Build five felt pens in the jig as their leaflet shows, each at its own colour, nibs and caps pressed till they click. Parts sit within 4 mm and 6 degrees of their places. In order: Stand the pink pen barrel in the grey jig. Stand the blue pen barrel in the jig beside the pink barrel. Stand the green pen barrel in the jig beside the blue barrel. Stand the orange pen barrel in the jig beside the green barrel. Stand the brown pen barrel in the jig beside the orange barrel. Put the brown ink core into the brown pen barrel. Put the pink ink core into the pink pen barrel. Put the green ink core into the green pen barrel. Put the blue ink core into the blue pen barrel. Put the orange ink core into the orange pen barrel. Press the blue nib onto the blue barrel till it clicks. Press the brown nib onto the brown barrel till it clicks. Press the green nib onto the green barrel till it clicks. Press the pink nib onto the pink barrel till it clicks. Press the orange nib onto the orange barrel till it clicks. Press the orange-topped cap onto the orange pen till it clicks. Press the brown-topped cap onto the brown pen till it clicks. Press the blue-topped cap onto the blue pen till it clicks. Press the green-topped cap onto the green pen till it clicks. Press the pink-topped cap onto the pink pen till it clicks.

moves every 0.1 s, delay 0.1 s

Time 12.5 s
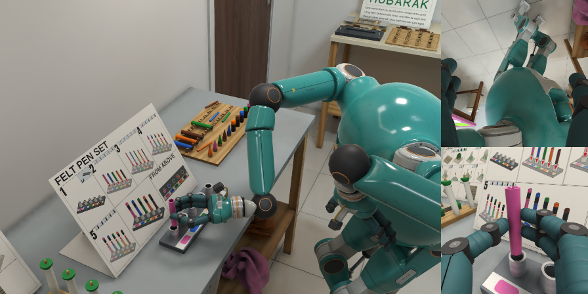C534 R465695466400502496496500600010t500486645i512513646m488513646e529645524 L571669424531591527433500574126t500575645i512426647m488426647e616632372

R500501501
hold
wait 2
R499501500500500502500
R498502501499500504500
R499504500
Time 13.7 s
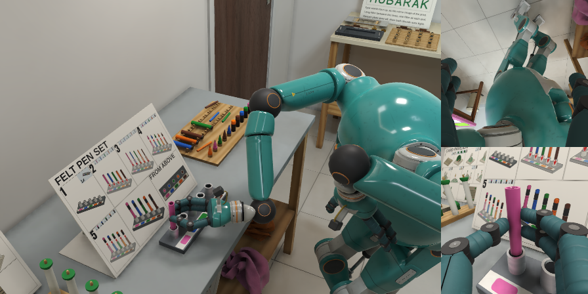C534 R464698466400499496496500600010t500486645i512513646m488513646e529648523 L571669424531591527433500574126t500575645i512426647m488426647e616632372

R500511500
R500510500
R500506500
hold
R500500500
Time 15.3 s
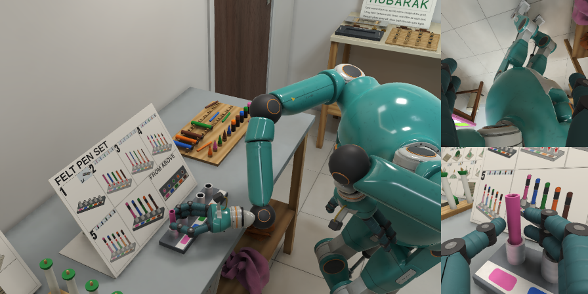C534 R464703467400499496496500600021t500481645i512519646m488519646e529652523 L571669424531591527433500574126t500575645i512426647m488426647e616632372

hold
hold
hold
hold
R500499500
R502490500
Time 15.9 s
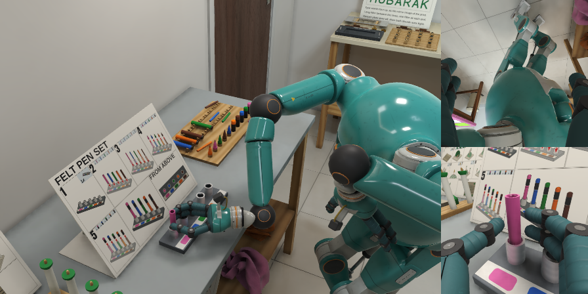C534 R464703466400499496496500600023t500479645i512520647m488520646e529652523 L571669424531591527433500574126t500575645i512426647m488426647e616632372

R504478500
R506467503500500499500
R506459507501501497500
R505454517502503492500
R504454529502505488500
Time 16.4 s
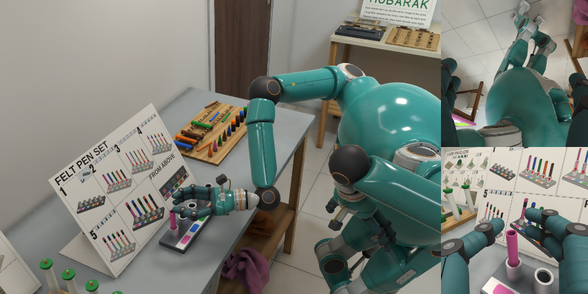C534 R467687469400503497497500600023t500479645i512520647m488520646e528640526 L571669424531591527433500574126t500575645i512426647m488426647e616632372

R502463542501506485500
R499474552501506482500e497459552
R496483557502507480500e499466556
R494488558501508478500e501475557
R493492559500509476500e504481556
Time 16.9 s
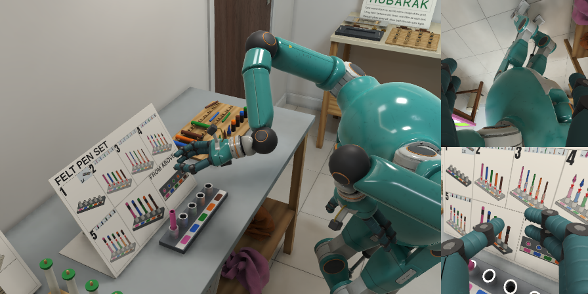C534 R468672495406534508508497600023t500479645i512520647m488520646e527616551 L571669424531591527433500574126t500575645i512426647m488426647e616631372

R493491558500510476500
R494491558499510476500
R493491558498510475500
R492491558497510475500
R492492558497510475500
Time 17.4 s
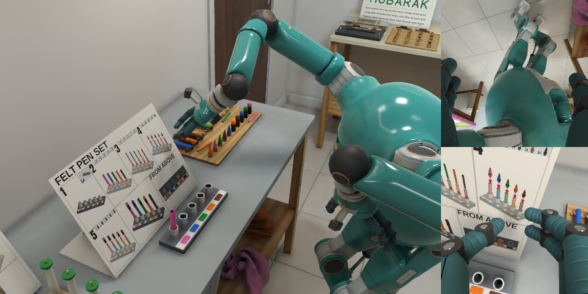C534 R465668527434573520523493597023t500479645i512520647m488520646e531610580 L571669424531591527433500574126t500575645i512426647m488426647e616631372

R492492558497510476500
R492493559496510477500e505505521
R492497559495510478500
R493504557495510479500
R494521550495509481500
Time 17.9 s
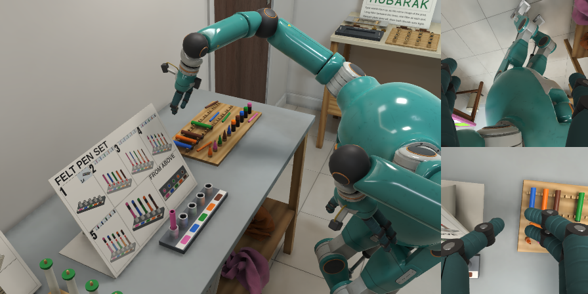C534 R463666560476595520537490592023t500479645i512520647m488520646e534613595 L571669424530591527433500574126t500575645i512426647m488426647e616631372

R494537540495508483500
R495549525496507486500
R497554512497506489500
R499551504498503493500
R500544500e494518500
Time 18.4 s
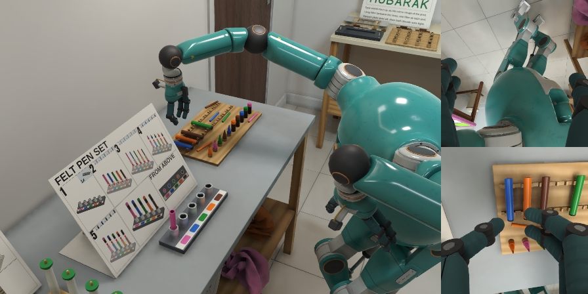C534 R462689575505599513545486588023t500479645i512520647m488520646e528627597 L570669424530591527433500574126t500575645i512426647m488426647e616631372

R501535499e498511502
R501525499e498508501
R500513500
R500504500
hold
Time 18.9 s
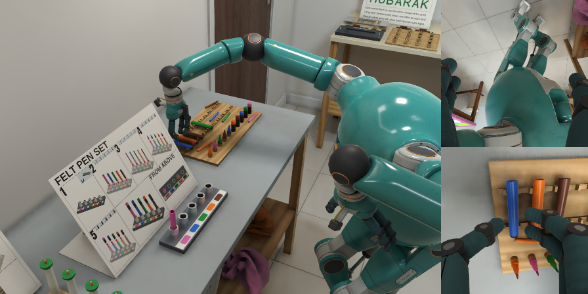C534 R462703575506599513545486588023t500479645i512520647m488520646e526634597 L570669424531591527433500574126t500575645i512426647m488426647e616631372

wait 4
R500499499
hold
hold
hold
R500510502500501500500
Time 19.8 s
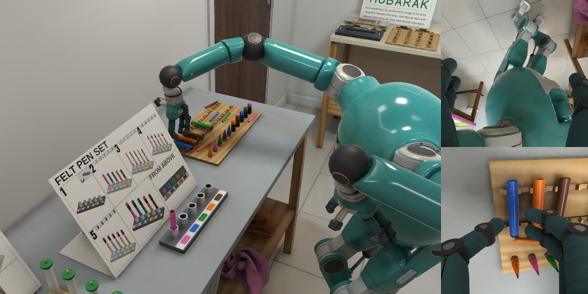C534 R462703575506599513545486588023t500479645i512520647m488520646e526634597 L571669424531591527433500574126t500575645i512426647m488426647e616631372

R500520503500502500500
R500523503
R500519501t500504500i500496500m500496500
R500512501t500505500i500495500
R500506500m500495500
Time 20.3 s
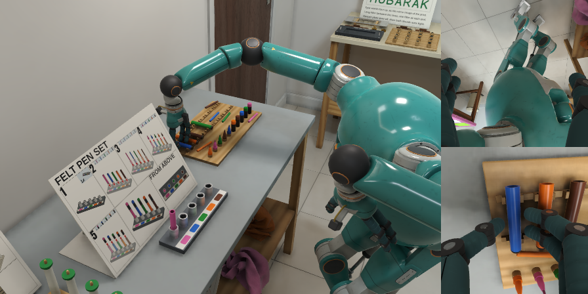C534 R462712576506599512547486587020t500481645i512518647m488518646e525638597 L570669424531591527433500574126t500575645i512426647m488426647e616631372

Rt500505500i500495500m500495500
R500501500t500505500i500495500m500495500
Rt500501500i500499500m500499500
Rt500507497i500494498m500495498
Rt500514493i500489495m500489495
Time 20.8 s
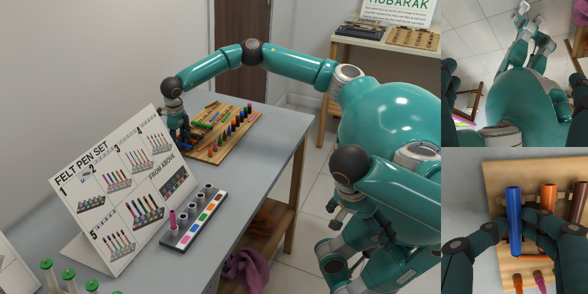C534 R462713576506599512547486587013t500485646i512515647m488515647e525639597 L571669424531591527433500574126t500575645i512426647m488426647e616631372

Rt500519490i500485493m500485493
Rt500517492m500486494
Rt500518492i500485494m500485494
R500499500
R500494500
R500487500
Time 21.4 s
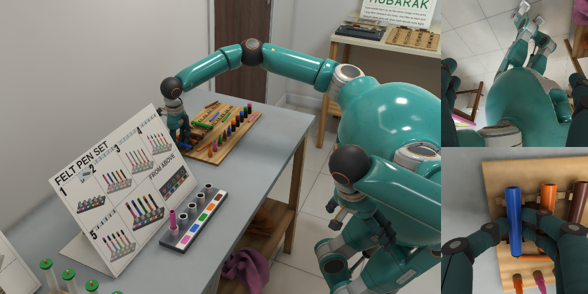C534 R462713576506599513547486587010t500486645i512514646m488514646e525639597 L571669424531591527433500574126t500575645i512426647m488426647e616631372

R500480500
R500474499
R500464496500500504500
R502458490501500509500
R506456481502500516500e518467513
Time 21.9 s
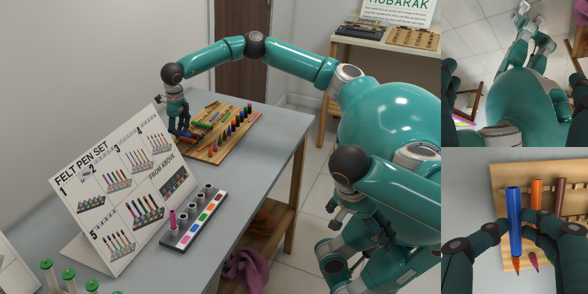C534 R462698575502599513547488587010t500486645i512514646m488514646e527633598 L570669424531591527433500574126t500575645i512426647m488426647e616631372

R509458472502501522500
R511463466502501525500
R511470464503502526500
R511475461503503526500
R511477458503504525500
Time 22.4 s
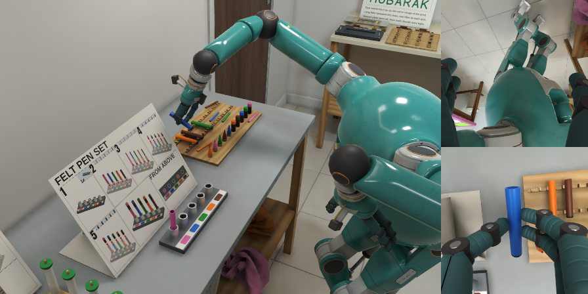C534 R465678558460589519551505586010t500486645i512514646m488514646e536617604 L571669424531591527433500574126t500575645i512426647m488426647e616631372

R510478459503504521500
R509481461502503516500e495484469
R506492461503502511500
R503505459505501508500
R501513453508501510500
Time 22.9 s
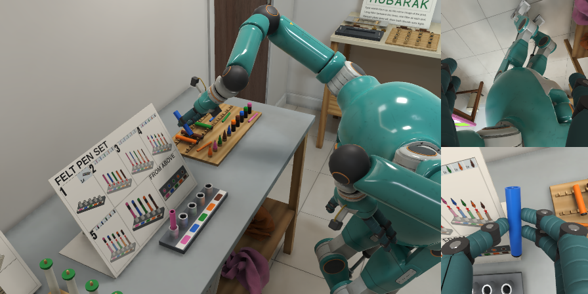C534 R469669535435571527552516584010t500486645i512514646m488514646e534609589 L571669424531591527433500574126t500575645i512426647m488426647e616631372

R501515448512501513500
R502515445515501516500e492512418
R502516444516500518500e500518415
R502516444516499519500
R502517444515499519500
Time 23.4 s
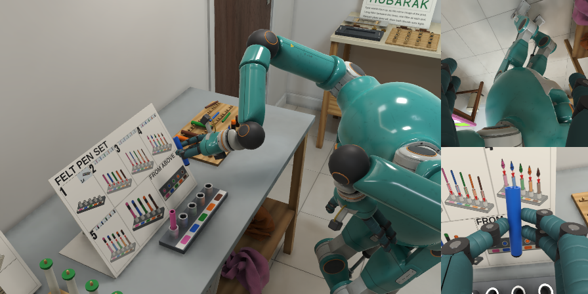C534 R469676507420541543550508586010t500486645i512514646m488514646e528615550 L571669424531591527433501574126t500575645i512426647m488426647e616631372

R501518445515499518500
R502521448513498517500
R502524457510498513500
R501526468508498509500
R501525482504498505500
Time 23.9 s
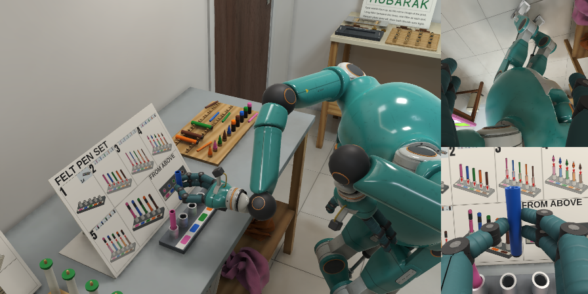C534 R469686480412505548548501588010t500486645i512514646m488514646e537640514 L571669424531591527433500574126t500575645i512426647m488426647e616631372

R501521493502499502500
R499512499
R499505500500499500500
R500501500
hold
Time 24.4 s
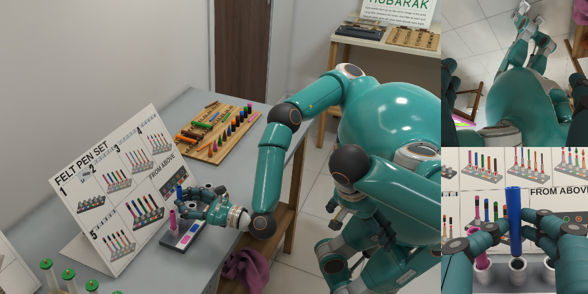C534 R469693477412501547547500588010t500486645i512514646m488514646e540652508 L571669424531591527433500574126t500575645i512426647m488426647e616631372

hold
R502503500500500501500
R505506499500500502500
R504508499501500502500
R501508499
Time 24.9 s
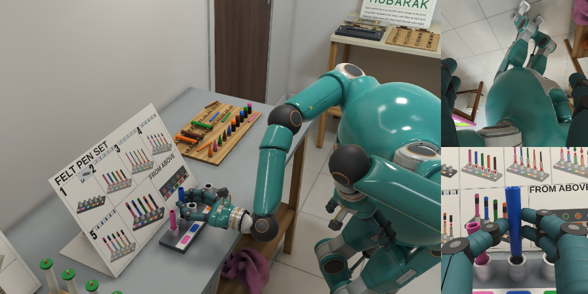C534 R470695476411499547547501589010t500486645i512514646m488514646e541653508 L571669424531591527433500574126t500575645i512426647m488426647e616631372

R500507500
R500507500
R500508500
R500510500
R500512500
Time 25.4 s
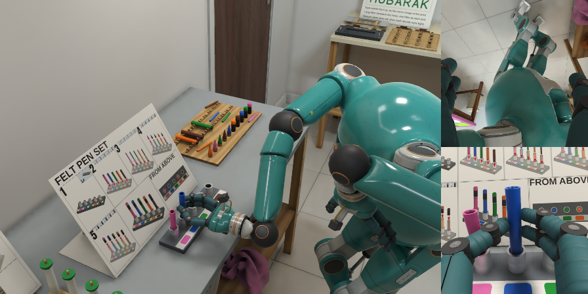C534 R470699476412498547547500588010t500486645i512514646m488514646e542658507 L571669424531591527433500574126t500575645i512426647m488426647e616631372

R500512500
R500507500
hold
hold
Rt500513495i500488496m500489496
Rt500504499i500496499m500496499
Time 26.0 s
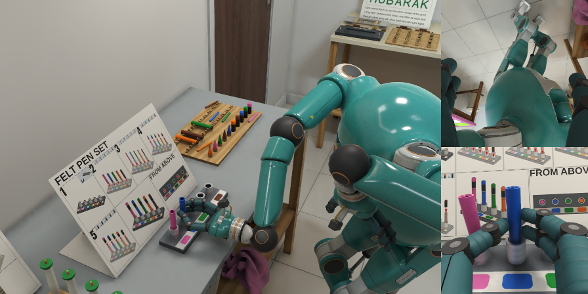C534 R470703476412498547547500588010t500486645i512514646m488514646e543662507 L571669424531591527433500574126t500575645i512426647m488426647e616631372

R500500500t500499500i500501500m500501500
Rt500498500i500502500m500502500
Rt500497500i500503500m500503500
Rt500497500i500504500m500504500
hold
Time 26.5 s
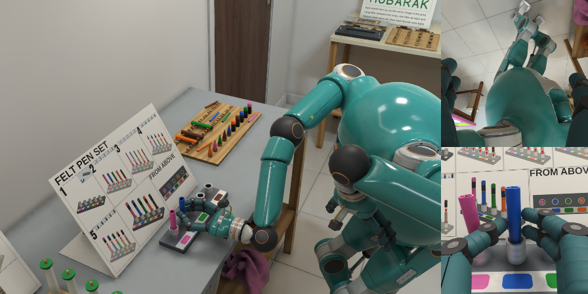C534 R470703476412498547547500588016t500483645i512516647m488516646e543662507 L571669424531591527433500574126t500575645i512426647m488426647e616631372

Rt500497500i500503500
hold
Rm500501500
Rt500499500
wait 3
R500498500
R501489499
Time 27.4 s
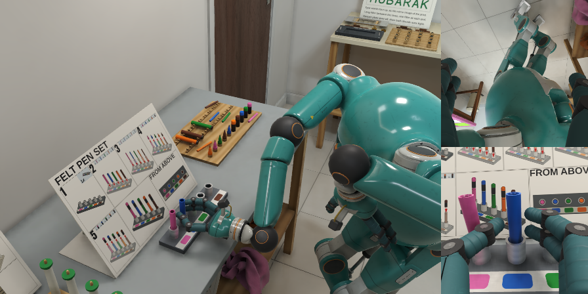C534 R470703476412498547547500589023t500479646i512520647m488520647e543662507 L571669424531591527433500574126t500575645i512426647m488426647e616631372

R503477499
R506465501499500498500
R507458506498501496500
R507459520496501493500
R507465535495500490500
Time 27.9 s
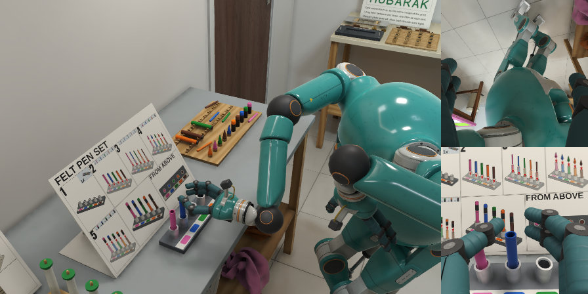C534 R473687478412503547547500588023t500479646i512520647m488520647e540646509 L571669424531591527433500574126t500575645i512426647m488426647e616631372

R505478549494500487500
R503494559492501484500
R502505563491501482500
R502509563491501481500
R501510563490501479500e490479576
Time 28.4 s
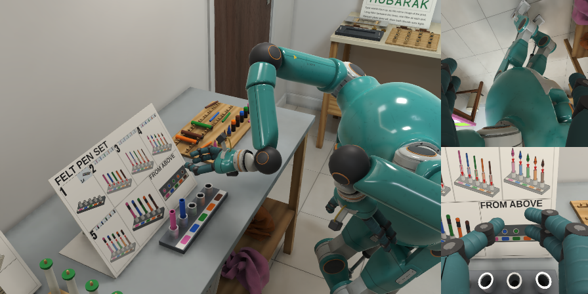C534 R476682507416534543546501589023t500479646i512520647m488520647e529620538 L571669424531591527433500574126t500575645i512426647m488426647e616631372

R501510562489501478500e497484580
R501509562489501478500e504491583
R500510562489501477500e511498584
R499509562489500477500e518504581
R500509562489500478500e524508575
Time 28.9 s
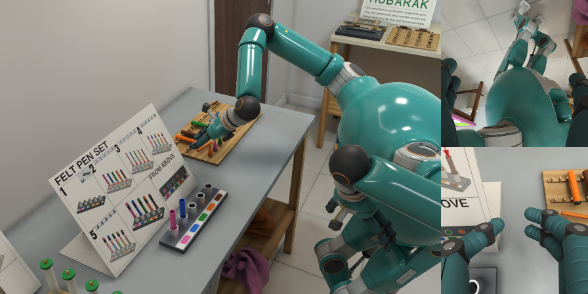C534 R477688541439572532546501589023t500479646i512520647m488520647e529613582 L571669424530591527433500574126t500575645i512426647m488426647e616631372

R500509562490500479500e528511566
R499510563490500479500e528515555
R499511562490500479500e526517545
R499510562491500480500e523517536
R499510562492500482500e519515527
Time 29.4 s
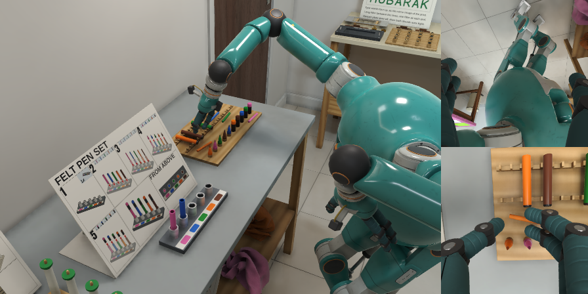C534 R479694575472595514546500589023t500479646i512520647m488520647e544620616 L571669424530591527433500574126t500575645i512426647m488426647e616631372

R499511561492500484500e514513519
R499511555494500487500
R499511548495500490500
R500512536497499493500
R500513524499499496500
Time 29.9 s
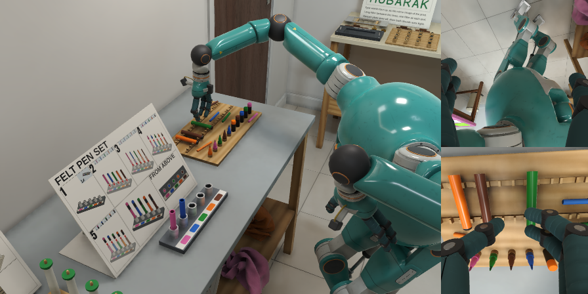C534 R480700604497600500547501588023t500479646i512520647m488520647e551627626 L571669424530591527433500574126t500575645i512426647m488426647e616632372

R500508512500500498500
R500503504
hold
R500500500500500500500
hold
R500501500
R500508501
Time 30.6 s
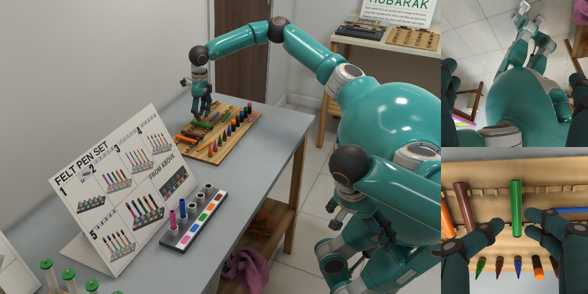C534 R480703609500600500546500589023t500479646i512520647m488520647e551630627 L571669424531591527433500574126t500575645i512426647m488426647e616632372

R500517502500501500500
R499521502
R499519501t500503500i500497500m500498500
R500513500t500505500i500494500m500495500
R501507500t500505500
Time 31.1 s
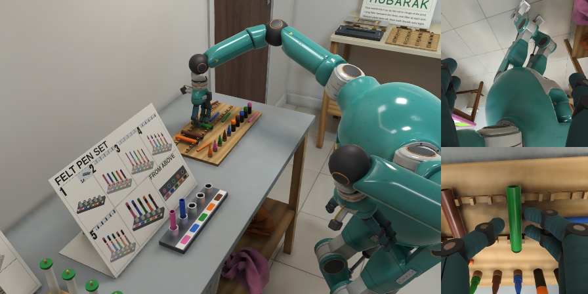C534 R480712610500600500547500588021t500480646i512519647m488519647e549632627 L570669424531591527433500574126t500575645i512426647m488426647e616632372

R500503500t500505500i500494500m500495500
R500502500t500505500i500494500m500495500
Rt500500499i500499500m500495500
Rt500506497i500494497m500496498
Rt500513494i500489495m500491496
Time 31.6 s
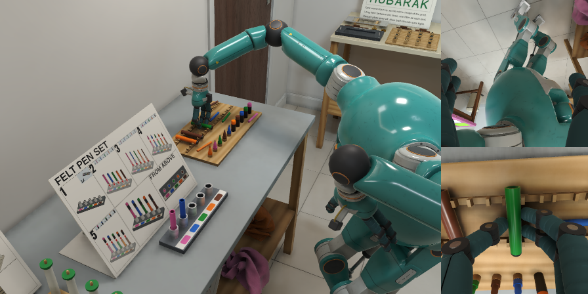C534 R480713610500600500547500588013t500484646i512514648m488514647e549633627 L571669424531591527433500574126t500575645i512426647m488426647e616631372

Rt500520491i500484493m500486493
hold
hold
R500494500
R500487500e501493499
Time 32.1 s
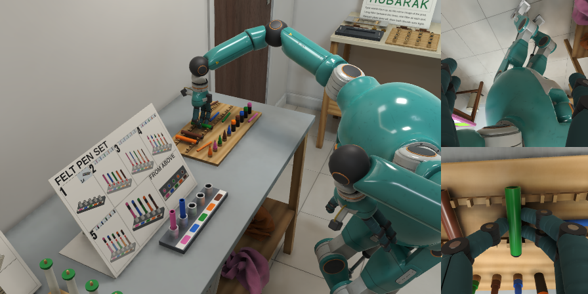C534 R480713610500600500547500588010t500486645i512513647m488513646e549633627 L571669424531591527433500574126t500575645i512426647m488426647e616632372

R499480500
R499475497501500501500
R501472485502499503500
R501471471504498507500
R500477457505496511500
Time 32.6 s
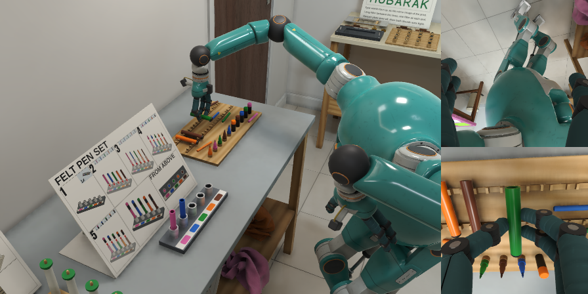C534 R480701605496600502546500589010t500486645i512513647m488513646e551629627 L570669424531591527433500574126t500575645i512426647m488426647e616631372

R501486447507494514500
R501493442508493517500e493487488
R501496441507493520500e489487484
R502498441507492522500e485490481
R502499442507492523500e479492474
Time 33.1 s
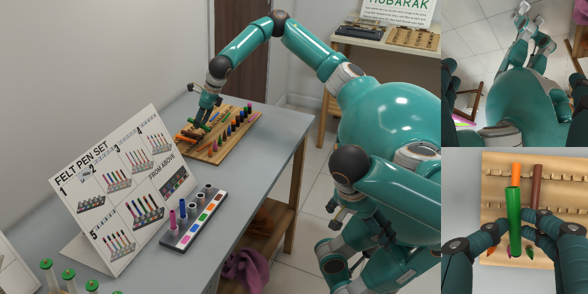C534 R479694576464592514536500593010t500486645i512513647m488513646e549622622 L571669424531591527433500574126t500575645i512426647m488426647e616631372

R502500444507492523500e475493468
R501499445506491524500e472496461
R501500445505491524500e470501455
R500500446504491524500e470505449
R500500445503491525500
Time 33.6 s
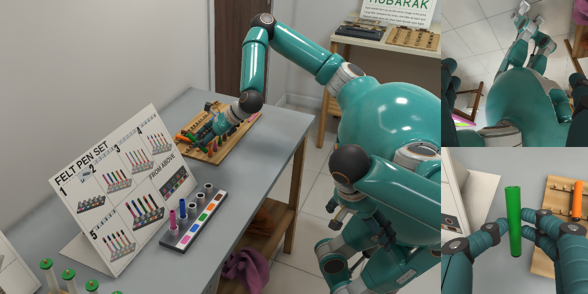C534 R478693545426565516520499598010t500486645i512513647m488513646e534619603 L571669424531591527433500574126t500575645i512426647m488426647e616631372

R500499444502492525500
R500501443502492524500
R499500442501492524500e484523434
R499501443501492522500e494513429
R499501445501493519500e505503425
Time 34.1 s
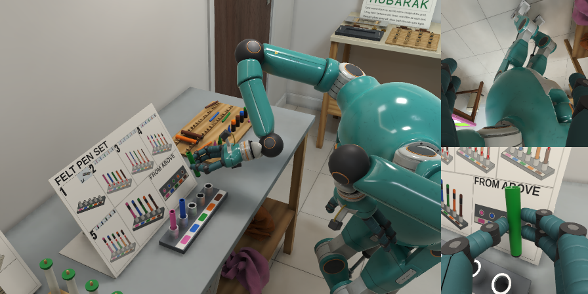C534 R476692513403525505505500600010t500486645i512513647m488513646e521629570 L570669424531591527433500574126t500575645i512426647m488426647e616631372

R499501450500495516500e511502432
R499502458499496512500e513507445
R499505469500497508500e510508463
R500508480500498504500e507509476
R500505491e505504486
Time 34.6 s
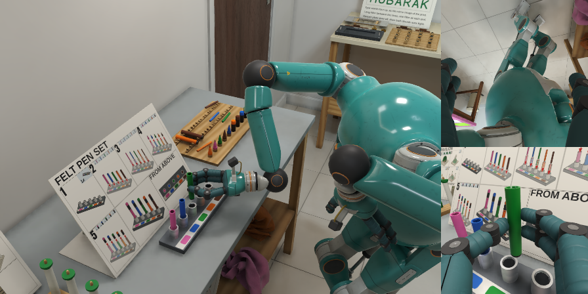C534 R476693490400501497497500600010t500486645i512513647m488513646e525633537 L571669424530591527433500574126t500575645i512426647m488426647e616631372

Re502502495
hold
hold
R501503499500500501500
R501505499500500502500
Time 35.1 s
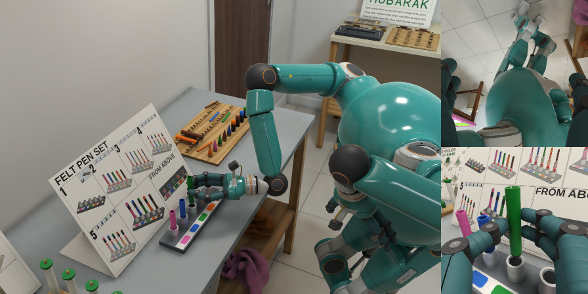C534 R476694488400500496496500600010t500486645i512513647m488513646e526634534 L571669424531591527433500574126t500575645i512426647m488426647e616631372

R501506499
R500506500
R500507500
R500507500
R500508500
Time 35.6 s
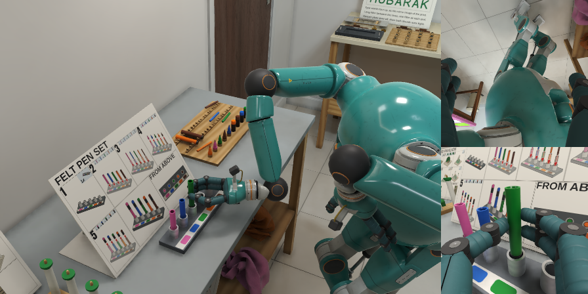C534 R476698488400499496496500600010t500486645i512513647m488513646e526637532 L571669424531591527433500574126t500575645i512426647m488426647e616631372

R500509500
R500510500
R500510500
hold
R500502500
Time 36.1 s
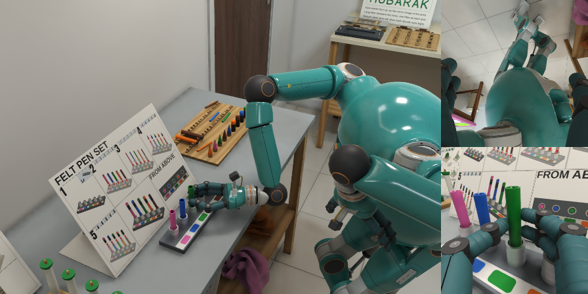C534 R476703488400499496496500600010t500486645i512513647m488513646e525642531 L571669424531591527433500574126t500575645i512426647m488426647e616631372

R500500500
hold
Rt500513495i500488495m500489496
Rt500504499i500496499m500496499
Rt500499500i500501500m500501500
Rt500498500i500502500m500502500
Rt500497500i500503500m500503500
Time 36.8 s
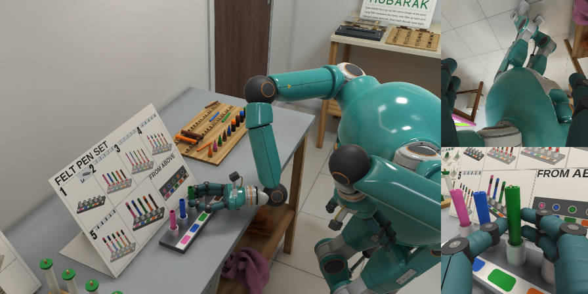C534 R476703488400499496496500600012t500485646i512514647m488514647e525642531 L571669424531591527433500574126t500575645i512426647m488426647e616631372

Rt500496500i500504500m500504500
hold
Ri500503500m500503500
hold
Rt500499500
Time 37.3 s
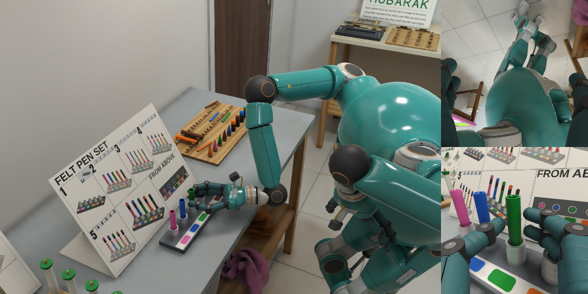C534 R476703488400499496496500600021t500480646i512519647m488519647e525642531 L571669424531591527433500574126t500575645i512426647m488426647e616631372

Rm500501500
hold
Re503497495
Re505494492
R500498500
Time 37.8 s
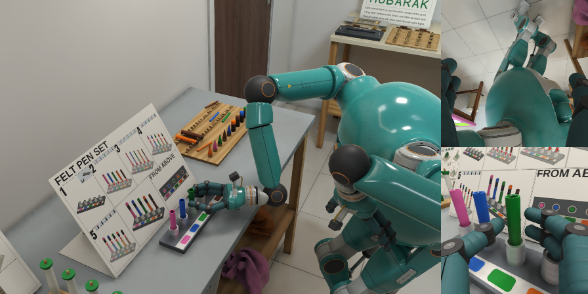C534 R476703488400499496496500600023t500479646i512519647m488520647e526641530 L570669424531591527433500574126t500575645i512426647m488426647e616631372

R503490500e504490496
R504479501
R506468504501501498500
R506461511501502494500
R504462525501504489500
